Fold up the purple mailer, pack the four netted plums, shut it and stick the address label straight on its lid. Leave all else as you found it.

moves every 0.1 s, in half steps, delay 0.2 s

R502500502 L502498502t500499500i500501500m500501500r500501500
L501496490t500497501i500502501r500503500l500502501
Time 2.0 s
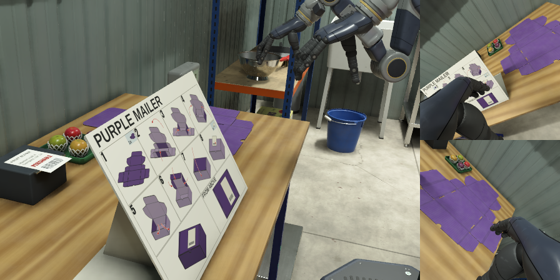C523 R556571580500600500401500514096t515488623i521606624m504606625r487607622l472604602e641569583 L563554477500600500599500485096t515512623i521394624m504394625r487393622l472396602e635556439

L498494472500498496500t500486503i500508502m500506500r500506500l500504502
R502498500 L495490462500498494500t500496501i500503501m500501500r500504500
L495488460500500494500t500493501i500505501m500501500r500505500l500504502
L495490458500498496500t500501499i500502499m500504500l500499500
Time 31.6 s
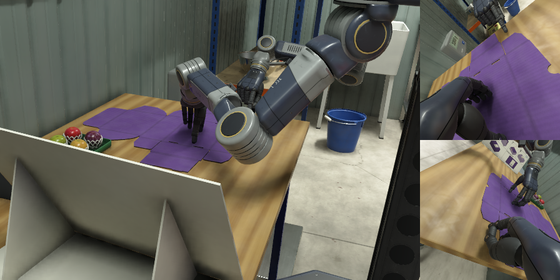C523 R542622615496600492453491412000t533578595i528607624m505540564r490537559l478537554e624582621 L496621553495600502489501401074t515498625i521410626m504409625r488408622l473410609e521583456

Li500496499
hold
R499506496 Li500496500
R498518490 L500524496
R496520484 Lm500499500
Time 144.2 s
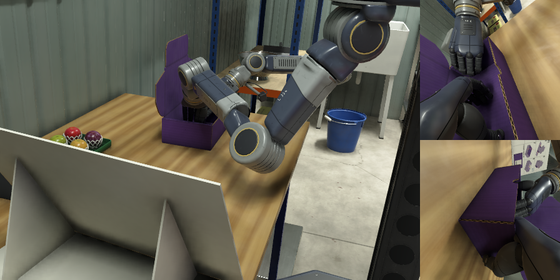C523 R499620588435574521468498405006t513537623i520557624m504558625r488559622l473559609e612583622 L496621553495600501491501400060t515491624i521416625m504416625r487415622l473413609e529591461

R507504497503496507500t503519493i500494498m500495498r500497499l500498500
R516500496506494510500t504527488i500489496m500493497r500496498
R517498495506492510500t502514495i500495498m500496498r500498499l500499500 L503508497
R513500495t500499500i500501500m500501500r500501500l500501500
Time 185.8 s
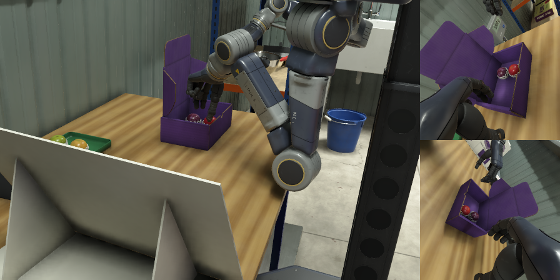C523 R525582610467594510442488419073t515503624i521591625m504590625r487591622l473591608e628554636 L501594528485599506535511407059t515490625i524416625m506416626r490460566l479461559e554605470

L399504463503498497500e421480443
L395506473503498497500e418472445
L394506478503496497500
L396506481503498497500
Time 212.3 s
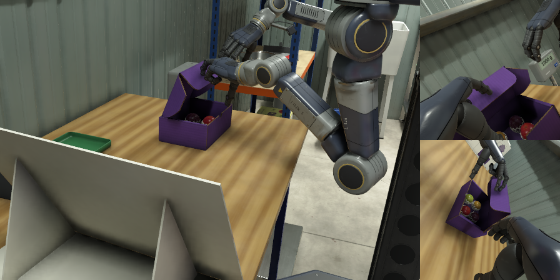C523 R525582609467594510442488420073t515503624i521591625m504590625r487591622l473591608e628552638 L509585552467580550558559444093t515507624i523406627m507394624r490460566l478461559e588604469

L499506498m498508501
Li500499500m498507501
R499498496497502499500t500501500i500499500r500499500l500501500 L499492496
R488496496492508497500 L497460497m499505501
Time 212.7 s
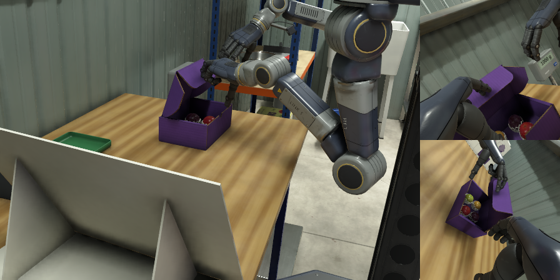C523 R525582610467594510442488420073t515503624i521591625m504590625r487591622l473591608e628552638 L509586552468580550558559444094t515507624i524399626m506399625r490460566l478461559e587604469

R478494494486514493500t500503500m500499500r500498500l500499500 L491432499
R475494493484516491500t500502500i500498500r500499500 L480424504m500501501
R477496492484516491500t500502500r500498500 L471426499497502499500t500499500
R480494493484516493500t500507500i500496500m500498500 L464438480490510502500t500495502i500502501m501501500r500500499
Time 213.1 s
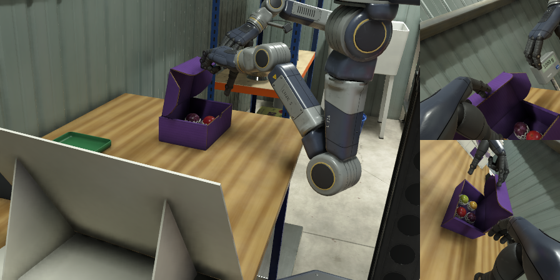C523 R522581609472596505435485425071t515504624i521590625m504590625r487590622l473591608e626552639 L507576552468581549559558443092t515508624i524399626m506403626r490460566l478461559e573605466

R480494493484516493500t500502500i500499500m499500500r500498500l500499501 L462456459485516506500t500491502i500504501m501504499r500500497l501500498
R479494491484516493500i500499500m500498500 L463474440480520510500t500501500i500499500m500499499r499500500l501500500
R477494492484516493500t500499500i500499500m500497500r500498500l500498501 L465484430478524511500t500499499i500501499m500502500r500500501l500500501e452468450
R478494494484516491500 L465488430478526509500t500501499i500501499m500501500e457464446
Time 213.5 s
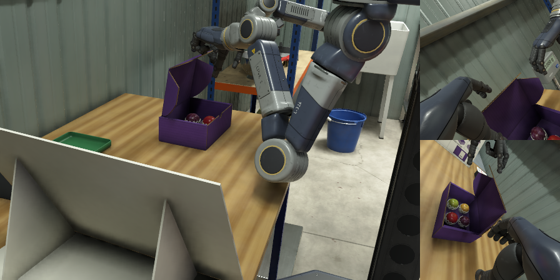C523 R517581607478597496426480436065t515508624i521587625m504589625r487588622l473590609e621551640 L499565547470584545552554434083t515501626i524401626m506405625r490460564l479461558e543599462

R478494494484516491500t500501500m500500501r500498500l500498500 L467492434477524507500t500494499i500508499m500505500e464464452
R478496494484516493500t500506500i500497500m500499500 L468496442482520503500t500498500i500504500e470468463
R478496494484516493500t500502500i500499500r500498500l499498500 L468502453487512494500t500497500i500504500m500505500
R480494493484516491500t500507500i500496500m500497499e480490504 L467510470493502483500t500497500i500505500
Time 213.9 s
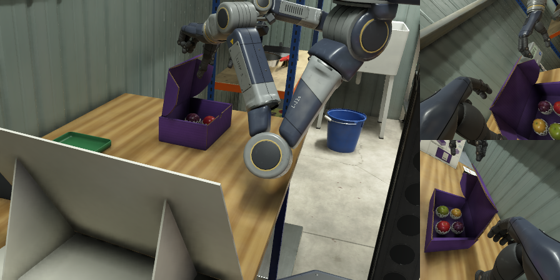C523 R512580606483598486417478448063t515508624i521586625m504587626r487586622l473587609e616550640 L491563532471589535535544417078t515500625i524406625m506408625r490460566l478461560e534591452

R478494494482516492500t500500501i500499500m499500500r500498500l500498500e482490503 L466518486499494477500i500504500m500505500
R479496496483516494500t500499500i500499500m500498500l500499500e481496501 L469524497503488471500t500497500i500504500m500503500
R481498495484516493500t500499500i500499500m500500501r500498500l500498500e483498500 L471526503505486470500t500497500i500505500m500504500
R480496493484516491500t500506499i500497500m500499500l500499500e483498500 L472526505507484469500
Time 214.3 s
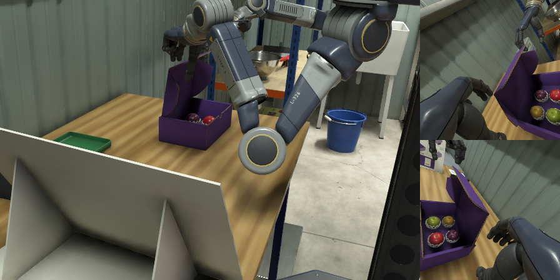C523 R507579604486596475410477462057t515512625i521583625m504585625r488584622l473585609e612549641 L484566526484593532541536416070t515497625i524411626m506413625r490460566l478461560e530587448

R478496494484516491500t500502500i500498500m500497500r500498500l500498500 L473526507507484469500t500497500i500504500m500504500
R480496493484516493500t500505500i500497500 L473526507507484469500t500497500i500504500
R481496495484518493500t500499500i500499500m500499500l500500499 L473526507507484469500t500492500i500505500m500504500
R480496493484516491500i500499500m500498500r500499500l500499500 L474526506507484469500t500497500
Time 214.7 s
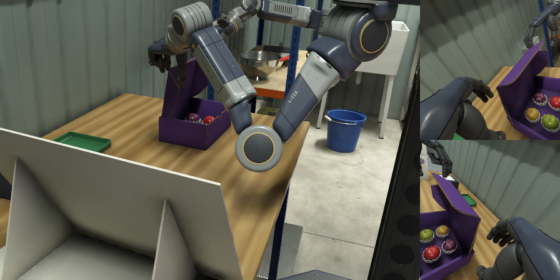C523 R502578603489593465405479476052t515515624i521581625m504583625r488582622l473583609e608548641 L478572528503593536558528423062t515494625i524416625m506417625r490460566l478461560e529587450

R483496494486514493500r500499500 L477522503505486474500t500497500
R490496497492508497500 L487512501503492486500i500501500m500501500
Lt500493499i500504499m500504499r500500499l501500499
Lt500497500i500501500m500501500r499500500l501500500
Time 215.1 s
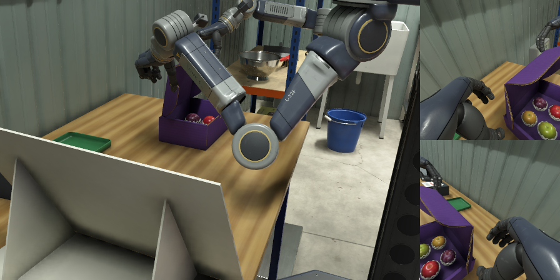C523 R497577601490589456402483489051t515514624i521580625m504580625r488581622l473582609e605548641 L473577529518589541570517431054t515489625i524420625m506420625r490460566l478461560e527587452

Li500499500m500499500
L502500499r500500501
R501500497
hold
R502498495 L503498501
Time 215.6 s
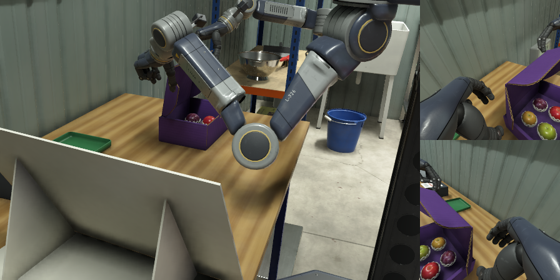C523 R497577601489589456402483489051t515514624i521580625m504580625r488581622l473582609e604548641 L473577529518589541571517431050t515486625i524421625m506420625r490460566l479461560e527587452

hold
hold
R502504478505500507500t500501500i500498500m500498500r500498500l500499500 L508504520500506506500t500498500i500502500m500502500
R502510456509500511500t500504500m500499500r500496500l500496500 L515508543499514513500t500495499r500500499
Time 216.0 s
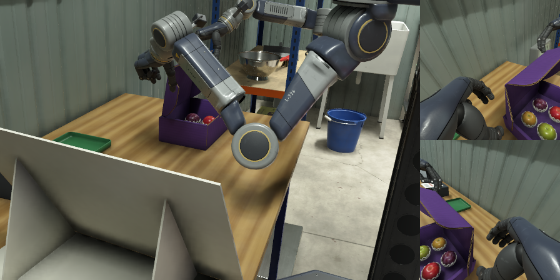C523 R497577601489589456402483489051t515514624i521580625m504580625r488581622l473582609e604548641 L473577530518589541571517431051t515486625i524420625m506420625r490460566l479461560e527587453

R498506451507500508500t501516498i500492499m500496499e492492501 L519506548499512513500t500486498i500507500m500506499r500500497l500500498
R492500454506498504500t500502500i500499500m500499500r500496500l500497500e479484502 L519502542499508507500t500498500i500501500m500501500r499500500l500500499
R488498455505494502500t501508499i500494500m500496500r500498500e470486499 L521500541499506503500t500493499i500504499m500504499r500500499l500500499
R492500458505494502500t501508499i500494500m500495500r500497500l500498500 L521502537498504505500t501491498i500505499m500505499r500500497l500500497
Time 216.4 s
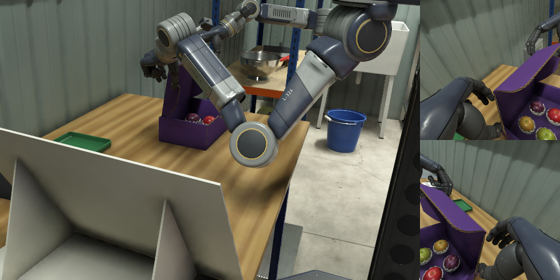C523 R497579593484591460403478488038t515523623i521575625m504577625r488577622l473579609e604548641 L476579538515591539564522426038t515477624i524425625m506424625r490460565l479461559e527587455

R507506469509496511500t502516497i500490499m500493499 L526506517502506516500t502486497i499508499m500508498r500500497l501500497
R524510480513496523500t502512498i500494499r500494500l500494500 L533510497506506526500t502489498r500500497
R533514485514496529500t501502500i500498500m500497500r500493500l500492500 L536514488508504531500t501494499i500505500m500503500r500500497l501499498
R533518485515498531500t500496501r500493500l500493500e552536494 L534518488511502532500t500499500i501503500l501499498
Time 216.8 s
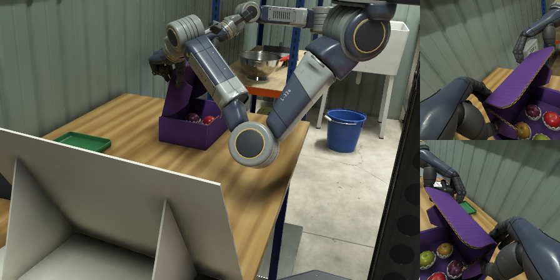C523 R496580586480592465405473483026t515529623i521569625m504571625r488574622l473577609e601546641 L480580544509592539558527424027t515472623i523429625m506430623r490460562l479461556e527588458

R529522486513500532500t500495501i500500501m500500501e551542488 L530522490513500532500t500501500m500499501r500500497l500500498
R527522487512500530500t500496501m500501500e553554481 L529524491512500530500t500502501i500501500m500498501r500499498l500499498
R526524490512500530500i500501500m500501500e553564470 L527524491512500530500l500499499
R524524490512500530500t501499500e555564465 L526526490512502530500t501502501i500499500m500498501r500499501l500499501
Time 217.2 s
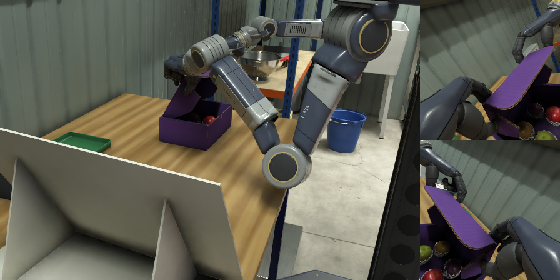C523 R502584584459588474414454478029t514526624i521570626m504570625r488566622l473569609e613553640 L486583541487588547549546426027t514472623i524430625m506432624r490460559l479460554e545599457

R523526488512500530500e552556462 L524528490513502532500r500500503l500500503
R522528489512498530500t501499500e548546464 L523528493513500532500t501501500l500501503
R518528491512498530500e542536466 L521530494512500530500r500500503
R517528495512500530500 L516530491510500530500t502500500m500499500l500501502
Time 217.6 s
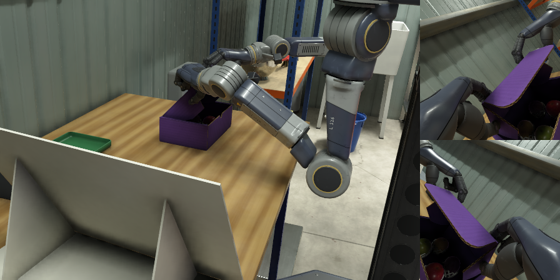C523 R506589582440578482427437473032t514524624i521571625m504571625r488566622l473569609e625567632 L490588540468578554536563431032t514475624i524428625m506429625r490459561l479460555e570605464

R517526504510500526500 L509528484509500527500t502500500r500500502
R518522512508500520500m500501500e522488502 L503524475508500520500
R513512510504500511500 L501512480505500513500l501500501
Rt501497501i500502500m500503501r500508500l500507500 L501504491i500501500r500500501
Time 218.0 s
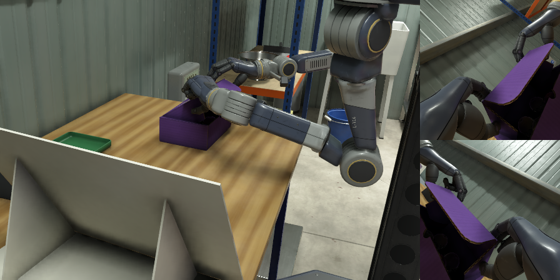C523 R510594582425565487442426467033t514523624i521571625m504571625r488566622l473569609e633571627 L493593538453565560521574436033t514476624i524428625m506429625r490459563l478461557e590603477

Lt500504500i500500501m500498500r500500502l500500502
Rt500498500 Ll500500502
hold
Li500501499
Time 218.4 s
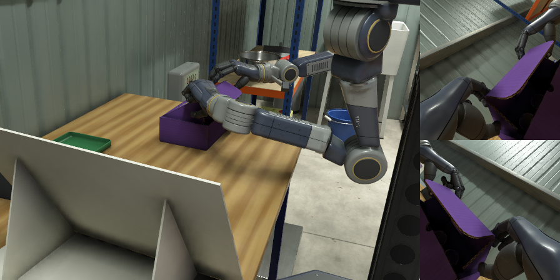C523 R511595583423562488444424466038t515520625i521574626m504573626r488573622l473575609e635570627 L493595536451562561519576437036t515478624i524426626m506427625r490459565l479461559e593602479

hold
L501498497
hold
Li500502500
hold
L501500497
R501498504496500501500t500497500i500502500m500503499r500503500l500503500
R505496513492500501500
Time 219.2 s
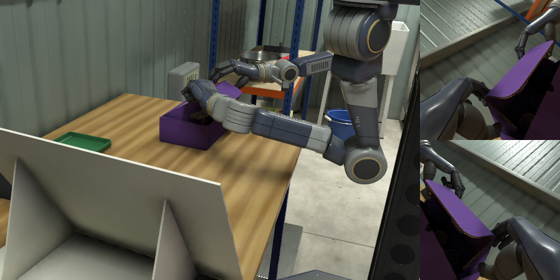C523 R511595583423563488444424466038t515520624i521574626m504574626r488574622l473575609e635570627 L492594536451563560519576437039t515480624i524426625m506427625r490459566l479461560e593602479

R506492521487502499500t500494500i500505500m500505500r500505500l499506500 Li499503499
R506490521486504497500t500496500r500504500
R506486515489508494500t500494500i500506500m500505500r500506500l500506500
R506478504493514488500 Li500503500
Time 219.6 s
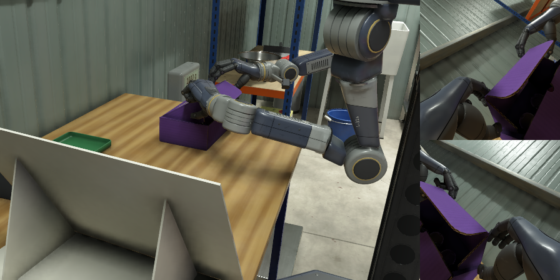C523 R511594587423562484443422473047t515516624i521577626m504578625r488578622l472580609e635567629 L492594536451562560519576437039t515480624i523426625m506427625r490459566l479461560e593602479

R507470495498518479500t500494500i500505500m500505500r500505500l501503500
R508464488501520476500m500504500l500503500
R508462488503520475500t500495500i500505500m500506500r500505500l500503500
R505462491502522473500i500504500
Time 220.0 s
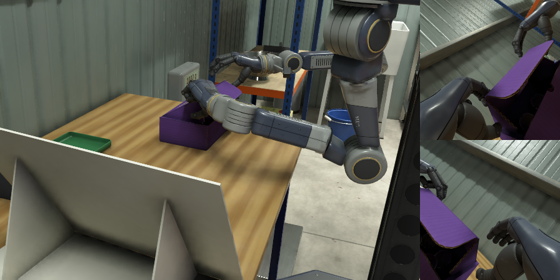C523 R513589588429570489432429483058t514510624i521583626m504583625r488584622l473586609e641574622 L492594536451562560519576437039t515480624i523426625m506427625r490459566l479461560e593602479

R506466493501524471500t501495500i500506500m500506500r500506500l500504499
R509470494501524471500l500504499
R508472493501522471500t500494500i500506500m500505500r500506500l500506498e408508524 Li500503500
R507474491501522471500e401478566
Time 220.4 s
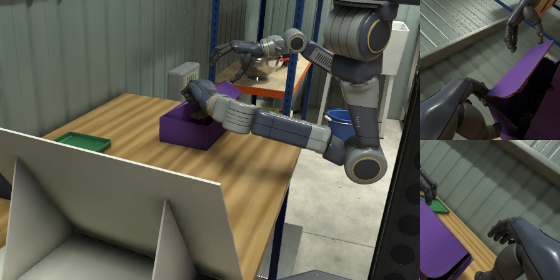C523 R514581587444583501418444495070t515505624i521589626m504590625r488590622l473590609e631595601 L492594536451563560519576437039t515480624i523426625m506427625r490459566l479461560e593602479

R502474488502522473500t500494500i500505500m500505500r500505500l499505498
R498476479500520474500
R491486467496520474500t500495500i500505500m500506500r500505500l500504498
R483502453491520473500
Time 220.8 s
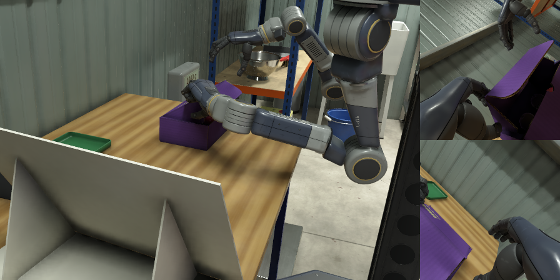C523 R516576585463592509408462509082t515498624i521596626m504595625r487596622l472596607e610592610 L492594536451562560519576437039t515480624i524427626m506427625r490459566l479461560e593602479

R476516441490518474500t500495500i500505500m500505500r500506500l500505498
R473522433490516474500
R472526431490516474500t500497500i500503500m500503500r500504500l499504498
R475528432488514475500e425476459
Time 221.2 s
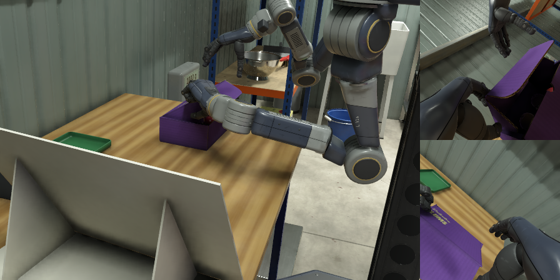C523 R512578575483598507405482525094t515492624i521602625m504601625r487602622l472600605e584583613 L492594536451562560519576437039t515480624i524426626m506427625r490459566l479461560e593602479

R479526442488512477500t500502501i500498501m500499500r500498500l500499501
R487522462491506484500t500509502i500496501m500497500 Li500503499
R494516479496502491500t500505500i500498500m500495500r500496500l500497502
R499514487498500494500t500502500i500498500m501500500r500496500l500497501
